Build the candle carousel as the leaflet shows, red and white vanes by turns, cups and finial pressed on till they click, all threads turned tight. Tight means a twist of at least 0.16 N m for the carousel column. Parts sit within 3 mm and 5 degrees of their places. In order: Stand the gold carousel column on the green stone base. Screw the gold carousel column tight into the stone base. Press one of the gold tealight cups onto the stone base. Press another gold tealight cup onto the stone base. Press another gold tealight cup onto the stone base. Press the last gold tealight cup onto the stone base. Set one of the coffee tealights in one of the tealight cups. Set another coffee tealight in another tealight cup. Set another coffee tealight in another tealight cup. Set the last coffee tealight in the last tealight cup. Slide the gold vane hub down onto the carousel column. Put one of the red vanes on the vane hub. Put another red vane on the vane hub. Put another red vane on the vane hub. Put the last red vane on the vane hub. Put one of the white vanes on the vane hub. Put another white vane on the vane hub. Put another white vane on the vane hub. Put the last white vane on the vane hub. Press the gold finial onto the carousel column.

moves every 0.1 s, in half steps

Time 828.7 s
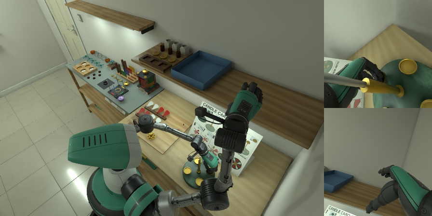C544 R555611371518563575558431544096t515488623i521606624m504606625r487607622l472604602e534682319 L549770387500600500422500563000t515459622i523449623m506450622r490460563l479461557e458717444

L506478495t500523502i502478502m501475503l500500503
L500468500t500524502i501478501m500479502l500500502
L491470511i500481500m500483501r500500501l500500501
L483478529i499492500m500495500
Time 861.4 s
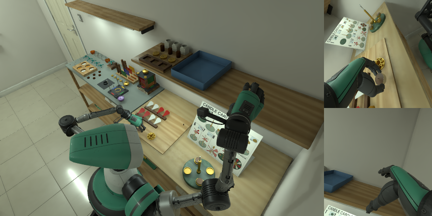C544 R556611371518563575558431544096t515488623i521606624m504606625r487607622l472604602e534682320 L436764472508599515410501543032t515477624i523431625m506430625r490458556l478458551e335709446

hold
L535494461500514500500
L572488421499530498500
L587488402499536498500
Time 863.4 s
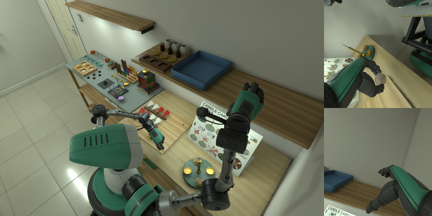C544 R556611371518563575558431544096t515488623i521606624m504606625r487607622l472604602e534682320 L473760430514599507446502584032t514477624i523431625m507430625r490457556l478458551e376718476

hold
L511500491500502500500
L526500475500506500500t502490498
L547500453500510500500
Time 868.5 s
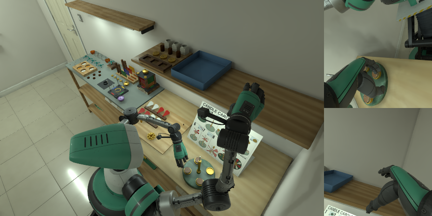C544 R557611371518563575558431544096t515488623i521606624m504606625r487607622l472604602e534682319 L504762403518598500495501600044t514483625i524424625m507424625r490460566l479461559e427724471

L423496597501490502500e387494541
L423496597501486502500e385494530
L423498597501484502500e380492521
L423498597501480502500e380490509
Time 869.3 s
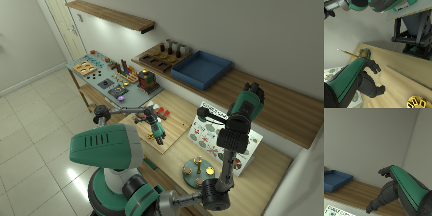C544 R556611371518563575558431544096t515488623i521606624m504606625r487607622l472604602e534682320 L472761445517598505468501595044t514483625i524424625m507424625r490460566l478461560e377720476

L426498597500474500500
L427500599500474500500
L427500599501474502500
L426502600501476502500
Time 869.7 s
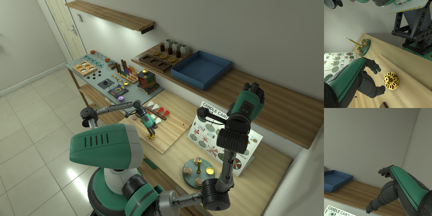C544 R556611371518563575558431544096t515488623i521606624m504606625r487607622l472604602e534682320 L456761467516598508450501587044t514483625i524424625m507424625r490460566l478461560e358716468

L426502597501478502500
L426502597501480502500
L426502597501480502500
L426504597500480503500
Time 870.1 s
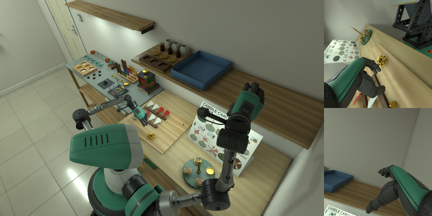C544 R556611371518563575558431544096t515488623i521606624m504606625r487607622l472604602e534682320 L440761488514598511437501578044t514483625i524424625m507424625r490460566l478461560e349713462

L426504597501480502500
L431504588501482502500
L438504578501482502500
L454506559501484502500
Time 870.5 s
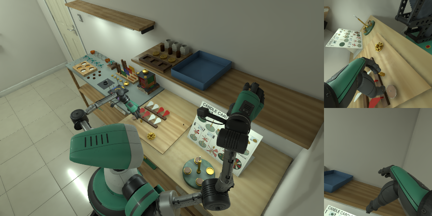C544 R556611371518563575558431544096t515488623i521606624m504606625r487607622l472604602e534682320 L425762507512598513427500568044t514483625i524424625m507424625r490460566l478461560e347712460

L468508539500486500500
L485516519
L497520505
L502516499501500502500
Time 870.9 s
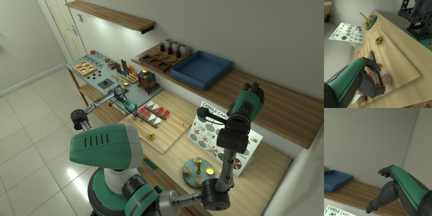C544 R556611371518563575558431544096t515488623i521606624m504606625r487607622l472604602e534682320 L421765513512598513423501564044t514483625i524424625m507424625r490460566l478461560e348712460

hold
hold
L500498500
hold
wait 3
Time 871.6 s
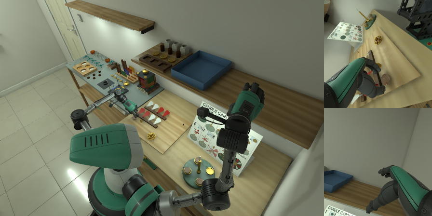C544 R556611371518563575558431544096t515488623i521606624m504606625r487607622l472604602e534682320 L421766513511598514423500564044t514483625i524424625m507424625r490460566l478461560e348712460

L502516499
L502532499
L502536499500498500500
L499528498
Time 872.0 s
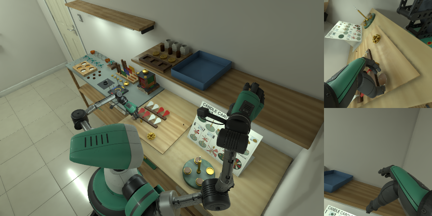C544 R556611371518564575558431544096t515488623i521606624m504606625r487607622l472604602e534682320 L421771512511598514423500563044t514483625i524424625m507424625r490460566l478461560e348712461

L499516498
hold
hold
hold
L500500500t501494500i500505500m500505500
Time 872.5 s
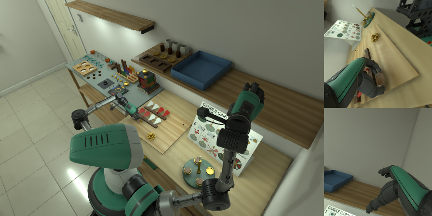C544 R556611371518563575558431544096t515488623i521606624m504606625r487607622l472604602e534682320 L421774512511598514422500563044t514483625i524424625m507424625r490460566l478461560e348712461

hold
Li500505500m500505500
Lt500495500i500505500m500505500
Lt500501500i500505500m500505500
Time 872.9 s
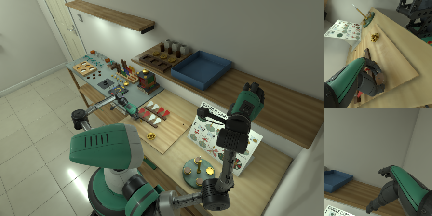C544 R556611371518563575558431544096t515488623i521606624m504606625r487607622l472604602e534682320 L421774512511598514422500563034t515478625i524430626m507429626r490460566l478461560e348712461

Lt500497499i500501499m500501499
Lt500492498i499502499m499502499r500500499l501499498
Lt501487497i499502499m499502498r500500497
Lt501489498i499504500m500504499l501499497
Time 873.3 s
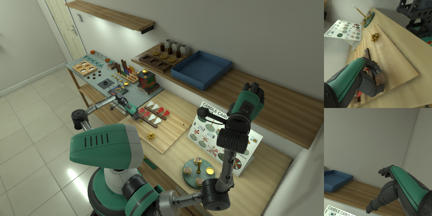C544 R556611371518564575558431544096t515488623i521606624m504606625r487607622l472604602e534682320 L421774512511598514422500563032t515476624i523429625m506429625r490460564l479460558e348712461

Li500505499r500500497
Lm500505499r500500497l500500498
Lt500492499r500500497l500500498
Lr500500497l500500498
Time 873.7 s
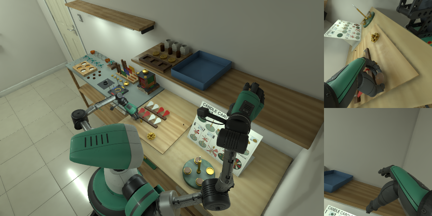C544 R556611371518563575558431544096t515488623i521606624m504606625r487607622l472604602e534682320 L421774512511598514422500563032t515477624i524430625m506430625r490460561l479460555e348712461

L500490500
L500472500t501490498r500499497l500499498
L505462496500504500500
L511460488500512500500
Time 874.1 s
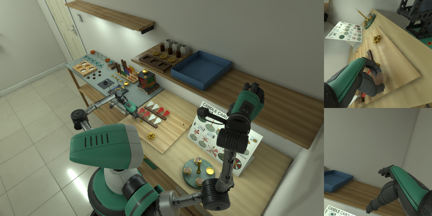C544 R556611371518563575558431544096t515488623i521606624m504606625r487607622l472604602e534682320 L422768512511598514424500565032t515477624i524430625m506430625r490459558l479459553e348712460

L515470487500514500500r499499498l500499498
hold
L502496499
Lr500498499
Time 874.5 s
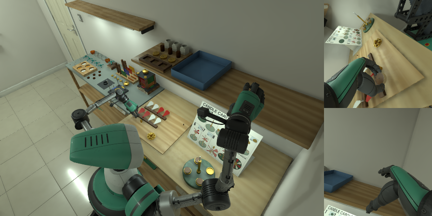C544 R556611371518564575558431544096t515488623i521606624m504606625r487607622l472604602e534682320 L423765511512598513427500568032t515477624i524430625m506430625r490458556l478458551e348712461

hold
hold
L536482471497506500500
L575466442497510500500
L594464428500512500500
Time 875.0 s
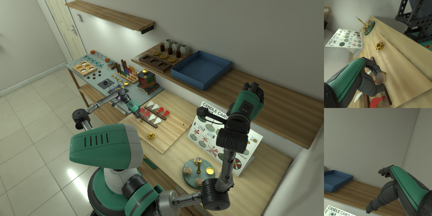C544 R556611371518564575558431544096t515488623i521606624m504606625r487607622l472604602e534682320 L431762505513599511430501571032t515477624i524430625m506430625r490457556l478458551e350713462

L590472429500510500500
L558484454
L520494483
hold
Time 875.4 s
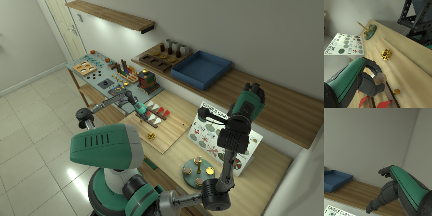C544 R557611371518564575558431544096t515488623i521606624m504606625r487607622l472604602e534682320 L443758495513599511433500574032t515477624i524430625m506430625r490457556l478458551e354714465

hold
hold
hold
L543492470500506500500
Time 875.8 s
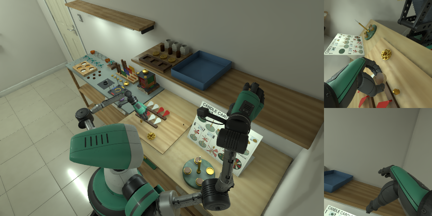C544 R556611371518563575558431544096t515488623i521606624m504606625r487607622l472604602e534682320 L443758495513599511433501574032t515477624i524430625m506430625r490457556l478458551e354714465

L586486437499510498500
L604484422500512500500
L595486427502510499500
L558492454
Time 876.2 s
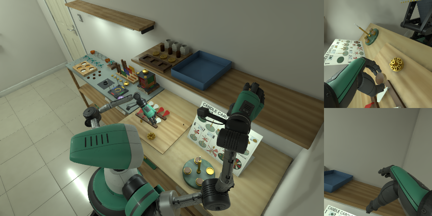C544 R557611371518564575558431544096t515488623i521606624m504606625r487607622l472604602e534682320 L462755480514599510439501579032t515477624i524430625m506430625r490457556l478458551e365719472

L520498483499502498500
hold
hold
hold
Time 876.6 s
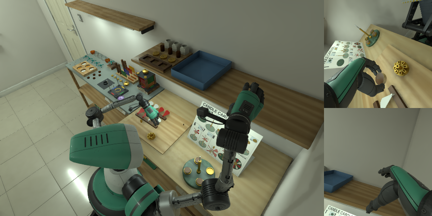C544 R556611371518563575558431544096t515488623i521606624m504606625r487607622l472604602e534682320 L465755478514599509439501580032t515477624i524430625m506430625r490457556l478458551e367719472

hold
L521500479500512500500
L544504453500526500500
L568506429500536500500e579516523
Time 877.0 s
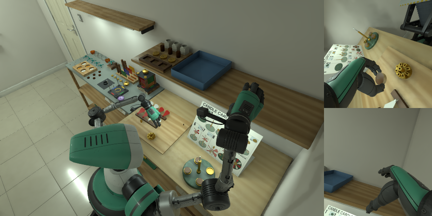C544 R556611371518563575558431544096t515488623i521606624m504606625r487607622l472604602e534682320 L469755473515599508447502585032t515477624i524430625m506430625r490457556l478458551e372721474

L583506413500542500500e601518523
L594506410500538500500e614520517
L596506410500530500500e619518508
L599504413502520499500e616512496
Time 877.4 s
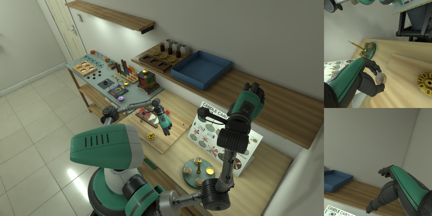C544 R557611371518564575558431544096t515488623i521606624m504606625r487607622l472604602e534682320 L489757455516599503472501596032t515477624i524430625m506430625r490457556l478458551e396725478

L600504414500514497500e614508487
L602502416e612504479
L603502417499502498500e610502470
L602502416e607498461
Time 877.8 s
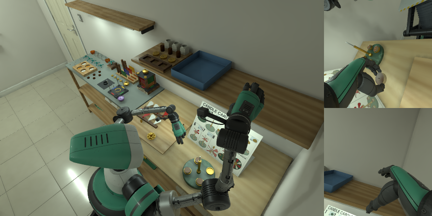C544 R556611371518564575558431544096t515488623i521606624m504606625r487607622l472604602e534682320 L510758436517599502479502598032t515477624i524430625m506430625r490457556l478458551e420726473

L600502414e602494453
L598502411e598492445
L594502407e595490435
L588506404e588492428
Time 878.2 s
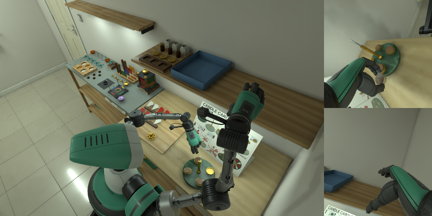C544 R556611371518564575558431544096t515488623i521606624m504606625r487607622l472604602e534682320 L531759417516599502479502598032t515477624i524430625m506430625r490457556l478458551e442724461

L582506399500500497500e582490420
L570510398500502497500e572492418
L557508399499502498500e560478423
L541508416499502498500e542468439
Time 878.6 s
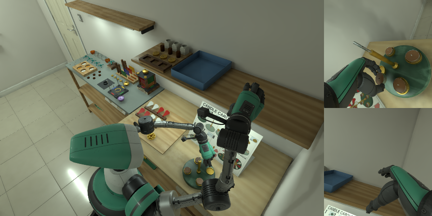C544 R557611371518563575558431544096t515488623i521606624m504606625r487607622l472604602e534682320 L546760395516599502481502598032t515477624i524430625m506430625r490457556l478458551e458721444

L525510441500502497500e527472458
L510516469e513486481
L503522492e502498496
L500514503
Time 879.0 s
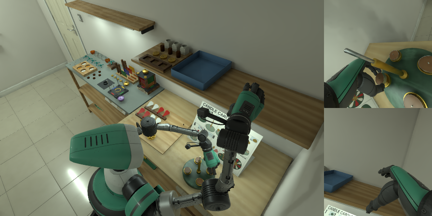C544 R556611371518563575558431544096t515488623i521606624m504606625r487607622l472604602e534682320 L549764386517599502482501598032t515477624i524430625m506430625r490457556l478458551e462717438

L500504503
hold
hold
hold
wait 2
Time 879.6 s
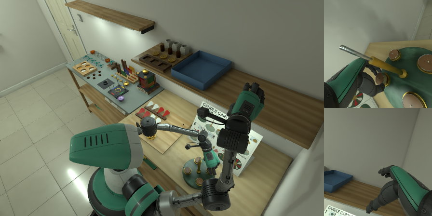C544 R556611371518563575558431544096t515488623i521606624m504606625r487607622l472604602e534682319 L549765387517598502481502598032t515477624i524430625m506430625r490457556l478458551e461718438

L497502500502500496500
L497504500503500492500t500491498i499505499m501505498
L497506500
L500506500
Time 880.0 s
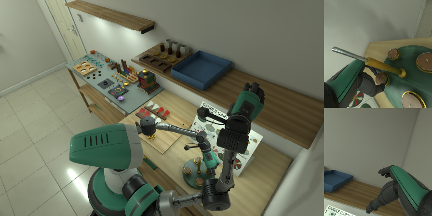C544 R556611371518563575558431544096t515488623i521606624m504606625r487607622l472604602e534682319 L549765387521598503481501598032t515477624i524430625m507430625r490457556l478458551e460718440

L500506500
L499506498
L500504500
hold
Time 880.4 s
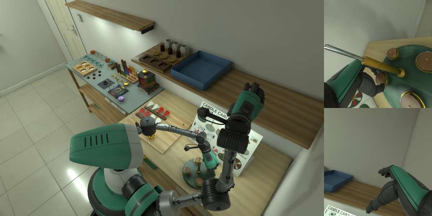C544 R557611371518563575558431544096t515488623i521606624m504606625r487607622l472604602e534682319 L549767387521598503481501598032t515477624i524430625m507430625r490457556l478458551e460719440

hold
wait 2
L499500498t500493498i499503499m500503499
L499502498t500497500i500501500m500501500
Lt500501500i500499500m500499500
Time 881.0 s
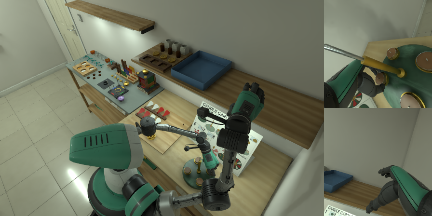C544 R556611371518563575558431544096t515488623i521606624m504606625r487607622l472604602e534682319 L549767386521598503481501598033t515478624i524430625m507429625r490457556l478458551e460719440

Lt500501500i500499500m500499500
L500498500t500502500i500498500m500498500
L500492500t500502500i500497500m500498500
L500476500m500498500
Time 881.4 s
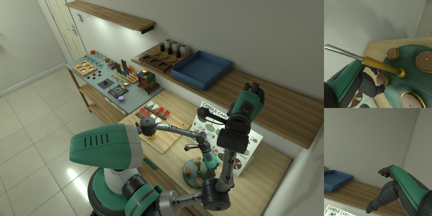C544 R557611371518563575558431544096t515488623i521606624m504606625r487607622l472604602e534682319 L549766387521598503481501598038t515480624i524427625m507427625r490457556l478458551e460719440

L498464501r500501502l500501501
L497474500m499499500r500502506l501502505
Lr500502504l500501504
L500498500r500503504l500501503
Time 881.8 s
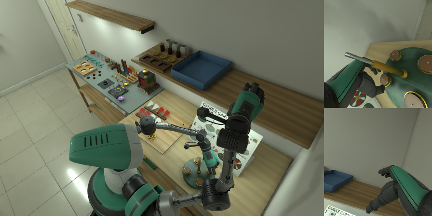C544 R556611371518563575558431544096t515488623i521606624m504606625r487607622l472604602e534682319 L549762387521598503481501598040t515481624i524426625m506426625r490459560l478460555e460717440

Lr500502504l500500502
L497498503t500497500i500502500m500503500r500500506l501501504
L483494523t500495500i500504500m500505500r500499504
L470488551t500495500i500504500e473492548
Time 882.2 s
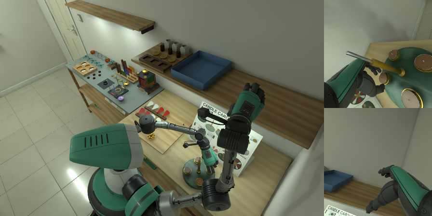C544 R557611371518563575558431544096t515488623i521606624m504606625r487607622l472604602e534682319 L547761390521598503481501598033t515477624i524429625m506429625r490460566l479461559e459717442

L466478583500502503500t500496500i500504500m500505500l500500501e465488554
L466472604500502506500t500496500i500504500e463488551
L447478606498504507500t501488497i499505499m500505498r500500499l500500499e448494562
L423486600499504508500t500499500i500501500m500501500r500500501l501500500e430498572
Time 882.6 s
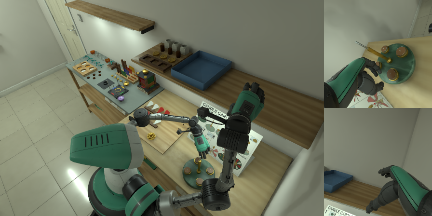C544 R557611371518563575558431544096t515488623i521606624m504606625r487607622l472604602e534682320 L537757411518598502483501599020t515469623i523434625m506435624r490460566l478461559e450714455

L402496589499504508500t501492498i499504499m500504499r500500499e416504574
L393502581499504508500t501484495i499509498m499509497r500500497l500499498e409506569
L388504575499504508500t500503501i500500501m500499501r499500500l500500501e403506562
L386508571499504508500r500500501l500500501e397508553
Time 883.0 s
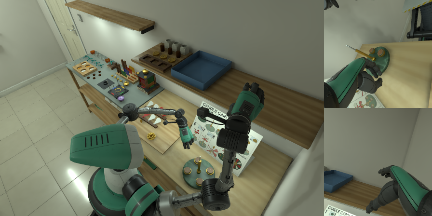C544 R556611371518563575558431544096t515488623i521606624m504606625r487607622l472604602e534682320 L514757428513599502486500599011t516464622i523437625m506438624r490460565l479461559e430716470

L387506568499502508500e394506543
L385508566499500508500e393506533
L382508566499500508500e388504524
L384506568499498508500e388502516
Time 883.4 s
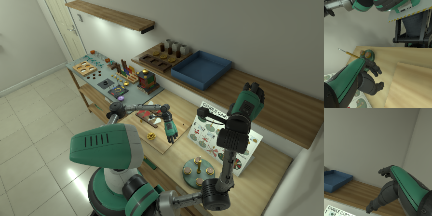C544 R556611371518563575558431544096t515488623i521606624m504606625r487607622l472604602e534682320 L490758442509600501486500599023t515472624i523434626m506434625r490460566l479461560e407717478

L385506569499496508500e391500506
L388504569499496508500e394498498
L392502568499496508500e403496490
L402502565498496510500e419498486
